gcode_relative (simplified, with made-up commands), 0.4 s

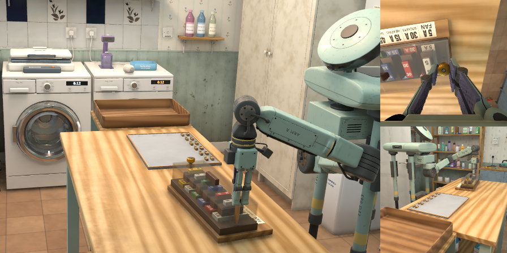R 627 260 124, 0 1 -100, 3 100 1, 24. Base. Camera 1184 1472 708, -30 -91 -28, -95 30 6

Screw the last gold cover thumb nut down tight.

G91 G1 X0.0 Y0.0 Z0.0 A0.0 B0.0 C38.0 S34.7
